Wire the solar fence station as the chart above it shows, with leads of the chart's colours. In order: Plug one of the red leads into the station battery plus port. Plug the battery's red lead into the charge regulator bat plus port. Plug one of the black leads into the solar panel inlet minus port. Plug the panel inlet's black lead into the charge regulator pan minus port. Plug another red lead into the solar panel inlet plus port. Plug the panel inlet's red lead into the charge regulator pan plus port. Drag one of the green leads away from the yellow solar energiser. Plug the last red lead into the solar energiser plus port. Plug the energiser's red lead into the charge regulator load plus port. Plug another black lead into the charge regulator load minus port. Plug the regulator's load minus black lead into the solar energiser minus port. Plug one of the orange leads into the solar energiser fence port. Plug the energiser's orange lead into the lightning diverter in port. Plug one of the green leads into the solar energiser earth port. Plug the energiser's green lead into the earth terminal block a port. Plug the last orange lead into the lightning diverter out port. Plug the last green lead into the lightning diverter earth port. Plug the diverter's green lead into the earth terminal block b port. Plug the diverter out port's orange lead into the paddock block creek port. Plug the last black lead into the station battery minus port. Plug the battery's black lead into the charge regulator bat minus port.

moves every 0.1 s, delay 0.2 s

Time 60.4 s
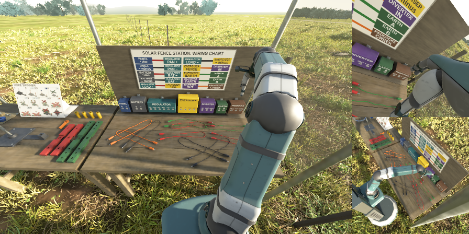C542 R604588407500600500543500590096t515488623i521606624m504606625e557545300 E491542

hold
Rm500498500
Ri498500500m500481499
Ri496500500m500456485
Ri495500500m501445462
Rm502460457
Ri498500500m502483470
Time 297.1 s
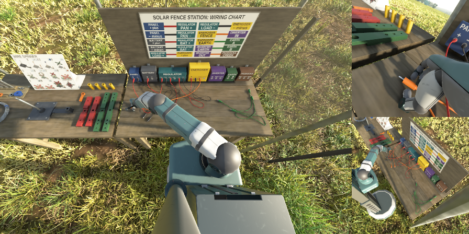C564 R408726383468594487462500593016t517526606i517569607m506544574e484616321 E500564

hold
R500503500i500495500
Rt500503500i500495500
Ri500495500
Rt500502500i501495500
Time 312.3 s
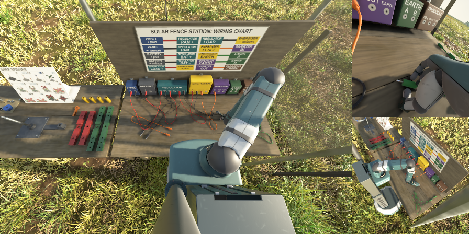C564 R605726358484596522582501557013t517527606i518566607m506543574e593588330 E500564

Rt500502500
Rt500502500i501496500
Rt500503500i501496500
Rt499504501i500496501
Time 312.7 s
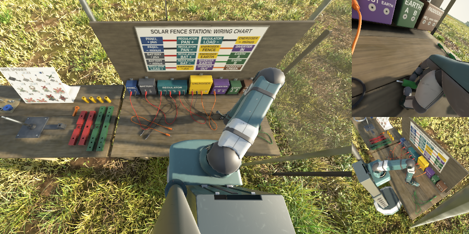C564 R605726358484596522582501557007t518530606i518561607m506543574e593589330 E500564

Rt499500500i499500500
Rt500508496i501493496m500500499
Rt502517491i504485490m500500497
Rt503522487i505480486
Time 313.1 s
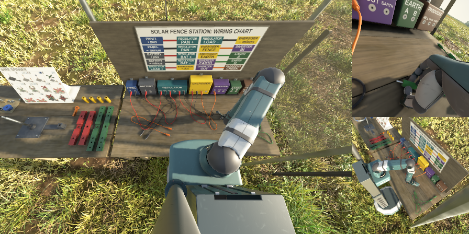C564 R605726358484596523582500557004t518532607i518559608m506543574e593588330 E500564

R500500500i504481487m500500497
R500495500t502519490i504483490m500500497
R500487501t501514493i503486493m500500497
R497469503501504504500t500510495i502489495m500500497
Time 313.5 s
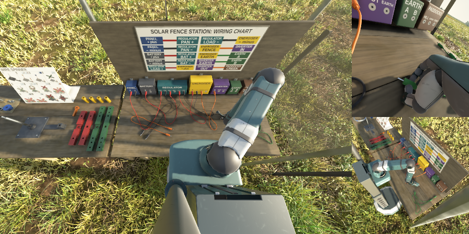C564 R604727358484596522582501557000t518535605i519557606m506543571e593589330 E500564

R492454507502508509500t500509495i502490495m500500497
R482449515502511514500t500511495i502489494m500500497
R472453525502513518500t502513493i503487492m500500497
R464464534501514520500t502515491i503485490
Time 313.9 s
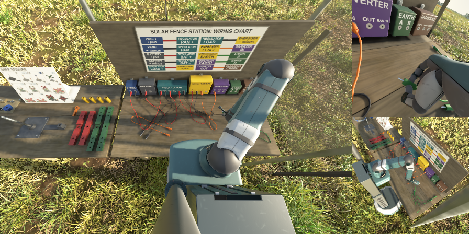C564 R602712360478594526586507550001t518535606i518557608m507544566e590577327 E500564

R458476541499515521500t502517490i504483489m500501498
R456489545498516521500t502519488i504481487
R456499548497517520500t503521486i505479485m500501499
R459510549496518518500
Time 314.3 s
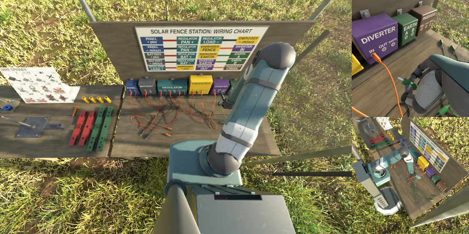C564 R586699375458585533589532532001t518535605i519557607m507544563e576562324 E500564

R464518549496518515500
R475523541496515511500t502521487
R485523531497512508500
R494514517
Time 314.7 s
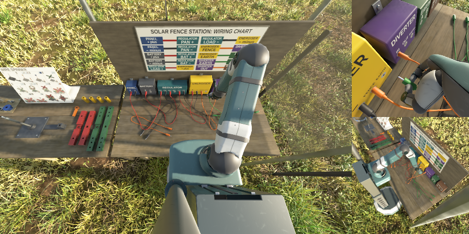C564 R571703395448575541584554507001t519535605i519557607m507545563e565567332 E500564

R498505505
Rt502519488i505481486
Rt501516491i504484489m500501499
R501500500t500512494i503487492m500501498
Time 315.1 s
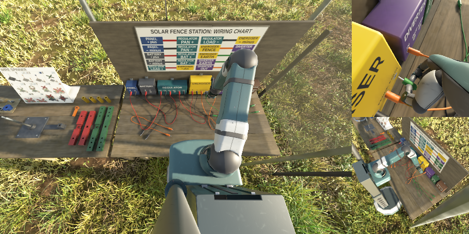C564 R568708402448573543581558500001t519535605i519557607m507545563e562575337 E500564

Rt500508496i502490494
R501500500m500499500
R501500500
R501500500500501500500
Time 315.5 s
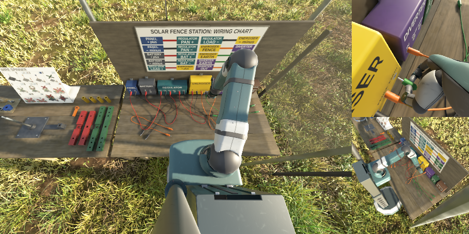C564 R568708402448573543582558500002t518535606i518557608m507546561e562575337 E500564

hold
hold
R500501501498500500500
R500502502496499501500
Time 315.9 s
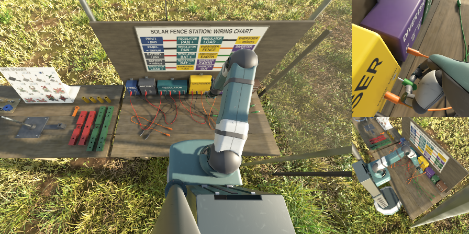C564 R568708402448573544581558499002t518534606i518557608m507545562e563575337 E500564

R500503502496499501500
R500502502496500501500
hold
R500500501499500500500
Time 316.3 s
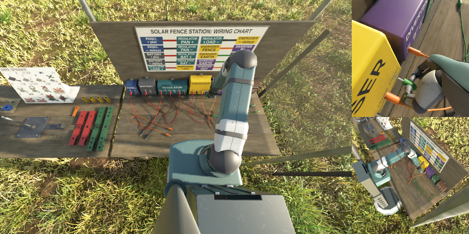C564 R568709402447575540581559497002t518534606i518557608m507545562e563576338 E500564

hold
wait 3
R499500500
hold
hold
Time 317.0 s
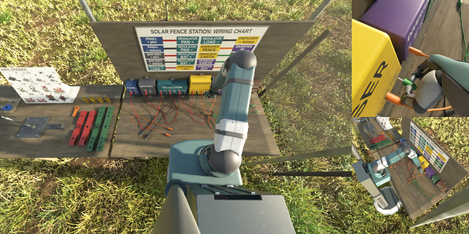C564 R568709402447575539581559496002t518534606i519557608m507545562e563577338 E500564

hold
R500501499
hold
R500501503499500500500
R501500507
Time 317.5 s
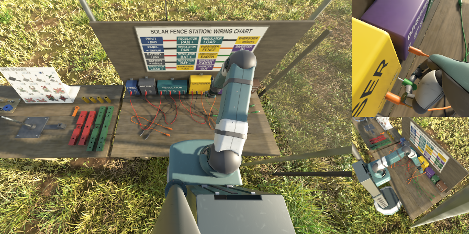C564 R568710402447575539581559496002t518534606i519557608m507545562e562577338 E500564

R502499508
R502497506
hold
Rt501512494i502488492m500500501
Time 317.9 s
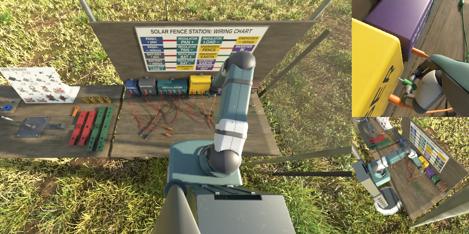C564 R568710404447576538581559495002t518534606i519557608m507545562e563578339 E500564

Rt501514492i503486490
R501498502t502516491i502483489
Rt503518490i500481486
Rt504520488i503480485
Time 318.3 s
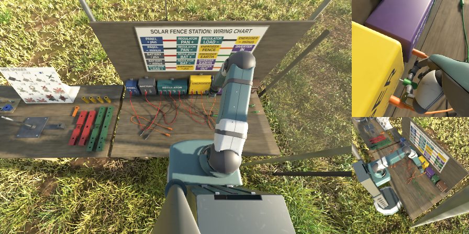C564 R569709405447576538581559495001t517535605i522557608m507545562e563578338 E500564

R500500500t504516491i504483489
R500500499t504512494i503486492m500501498
R500500495t503508496i502490494m500501499
R500500490500501500500
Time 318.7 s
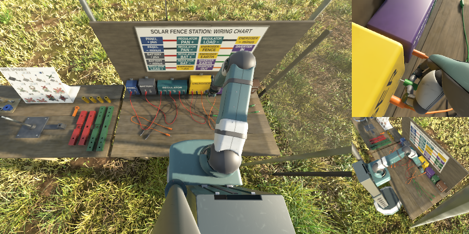C564 R569709405447576538581559496001t516535606i518557607m507545562e563578339 E500564

R500500491t502509496m500500501
hold
hold
hold
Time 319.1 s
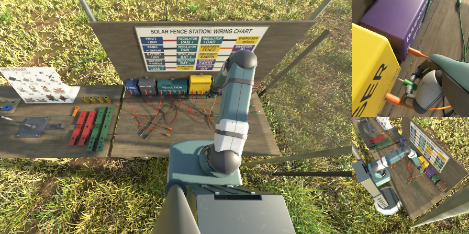C564 R569709402447575539581559495002t517535606i518557608m507546562e563576338 E500564

R500500501503501500500
R500500503506502499500
R499500505505501499500
R500500507
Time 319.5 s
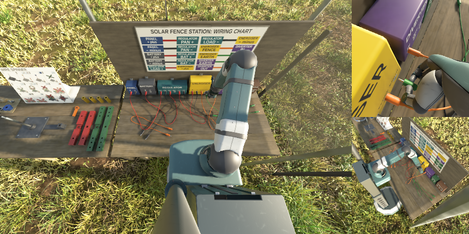C564 R569709403448575541581559496002t517534606i518557608m506546562e563576338 E500564

R501500508
R501500506
R501499504
Rt503512494i502488492
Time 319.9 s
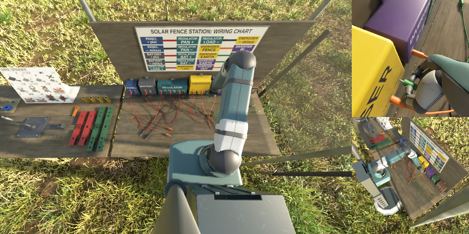C564 R569709405448574544581559497002t517534606i518557608m506546562e563577338 E500564

Rt504514493i503486491
Rt504516491i502483488
R499498502501500500500t504518490i500480485
Rt505520488i504479484
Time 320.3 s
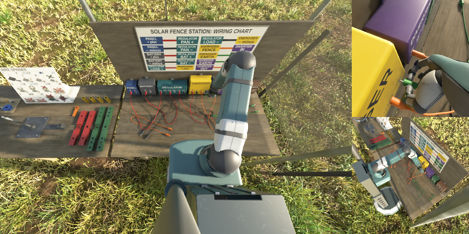C564 R569709406448573544581559497002t517535606i521558608m506546562e563578338 E500564

Ri505481485
Rt504516492i504484489m500500499
R500499502t504512494i503487491
R500498505t504511495i503488492
R500498508t504510495
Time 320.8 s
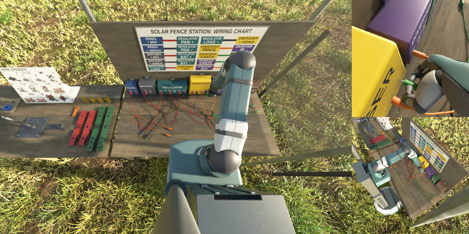C564 R569709406448573544581559498002t517535606i518557608m506546562e563577339 E500564

R500499510500499500500t503512494i503486491m500500501
R500499512t504515492i504484489
R500498513t504517491i504483488
R499498512t505519490i504481486
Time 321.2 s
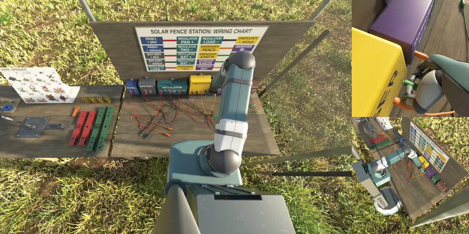C564 R569709408448573544581559497002t517535605i518557608m507546561e562578339 E500564

Rt504521487i505479485
R500498508
hold
Rt504518490i504482488
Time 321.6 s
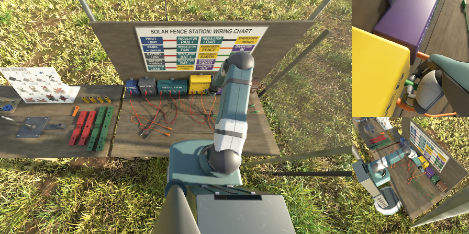C564 R569709409448573544581559497002t516535605i518557608m506546562e562579340 E500564

R500498504t501507497i501492496
R500499499t500499500i500501500
R500499498t501496501i500503500
R500499499t500495501i499504499
R502495496500501500500t499488501i498513499m500499505
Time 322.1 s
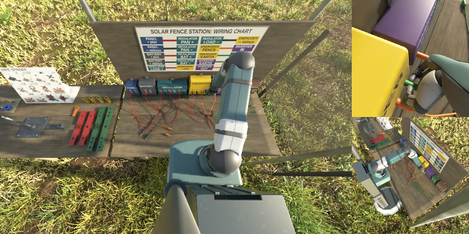C564 R569708408448573544581559498003t516534606i518559608m506546562e562578339 E500564

R505490492t500491501m500498507
R508479489500502500500t501494500i499507500m500498507
R511470487m500500506
R515465475502493495500m500500505
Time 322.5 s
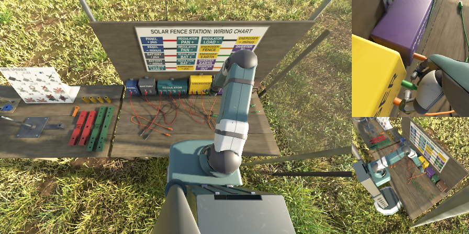C564 R570706406449573545581559497019t515523607i517570607m507544568e563576338 E500564

R520467461504483489500
R525481448504479485500
R527497441504479483500
R527510438503480482500
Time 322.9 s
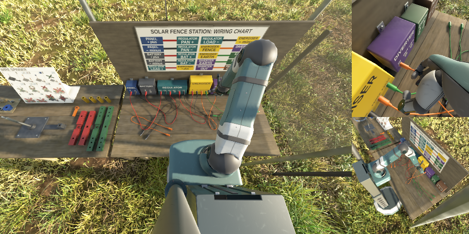C564 R577692394450577541586550511020t516523607i517571608m506543574e565562328 E500564

R526517438502482481500
R526523439501483480500
R524527442500483478500
R517530455498482479500
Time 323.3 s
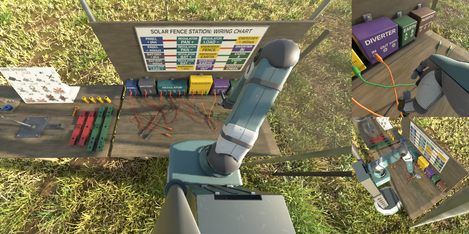C564 R588697368462587532589525537020t516523607i517571608m506543574e574558322 E500564

R509529471498482481500
R504519486498488487500
R502508495
hold
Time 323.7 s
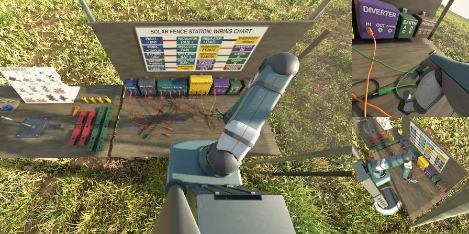C564 R594709351482596522581502558020t516523607i517571608m506543574e586570324 E500564

hold
hold
R500500500500500500500
R496502504500499500500t500501500i500499500
R489506511500496500500
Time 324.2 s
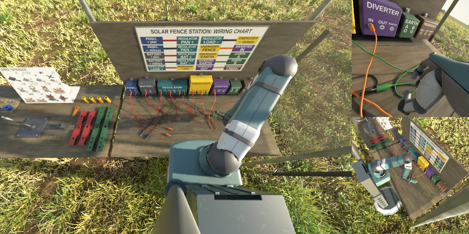C564 R595710350483596522580500560020t516523607i517571608m506543574e587572325 E500564

R482513518500493500500
R478523522500492500500
R480529520500493500500
R488528512500496500500
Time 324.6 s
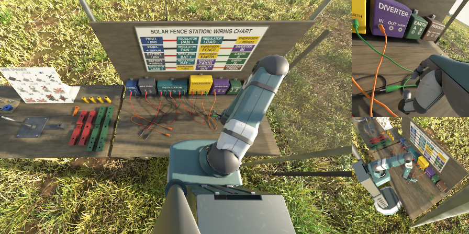C564 R591712354482596521577500564019t517523607i517571608m506543574e584575329 E500564

R494522505500498500500
R498515501
R499508501
R500503500
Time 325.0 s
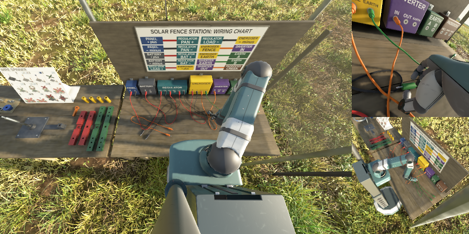C564 R585724360480596519572501569019t517523607i517570608m506543574e582586335 E500564

hold
hold
R500500500
R500501500
R500502500
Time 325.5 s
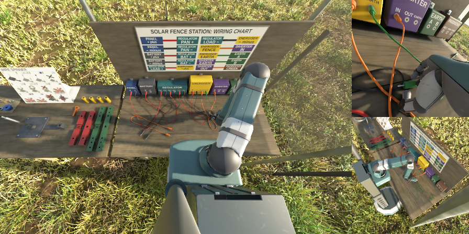C564 R585726360480596519572501569019t517523607i517570608m506543574e582588336 E500564

hold
R500501500
hold
hold
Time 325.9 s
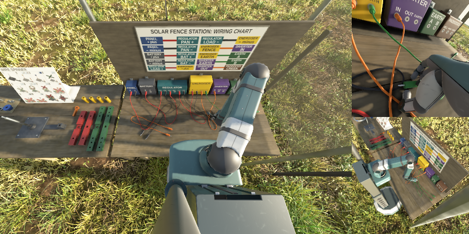C564 R585726360480596519572501569019t517523607i517570608m506543574e582589336 E500564

R500502500
hold
R500503500m500500501
hold
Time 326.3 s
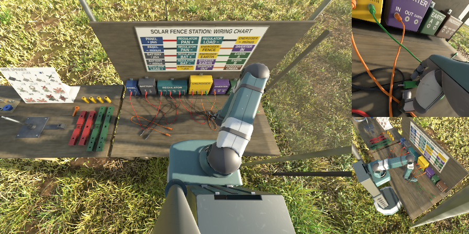C564 R585726360480596519572501569019t517524606i517570607m506543574e582589337 E500564

hold
hold
Rt501505500i501495500
hold
hold
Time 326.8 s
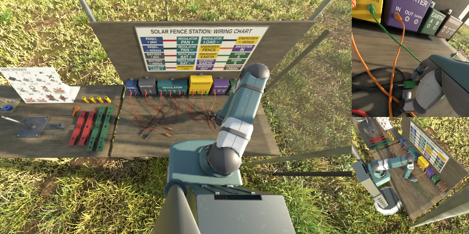C564 R585726360480596519572501569019t517523606i517570607m507543574e582589337 E500564

Ri500495500
hold
Rt499498500i500496500
Rt500503499i501496499
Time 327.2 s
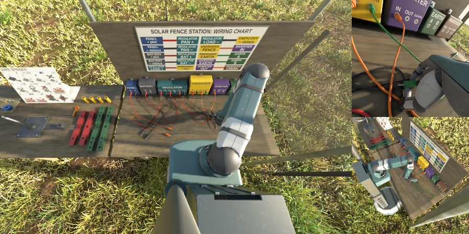C564 R585726360480596519572501569012t518527606i518565607m507543574e582589337 E500564

Rt501513495i502488494m500500498
Rt502522491i504482489m500500497
Rt502523489i504481488m500500497
R500497500t502521490m500500497
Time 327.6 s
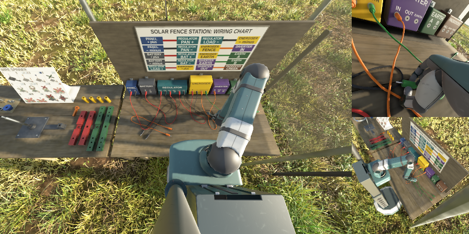C564 R585727360480596519572501569003t518532604i519557605m507543573e582589337 E500564

R500492500m500500497
R503478502500502502500i503482490m500500497
R507458505500506504500t502516491i503484492m500500497
R515447511500512508500t501512494i502487494m500500497
